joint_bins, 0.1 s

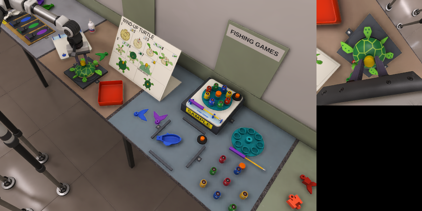R joints -57 100 102 125 89 74 49, 632 -28 87, 0 0 -100, -89 45 0, 33. Torso joints 673. Base. Camera 263 -1035 1036, 41 42 -81, 73 -68 1

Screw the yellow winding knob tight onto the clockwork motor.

127 129 128 129 128 127 88 76 128 128 128 128
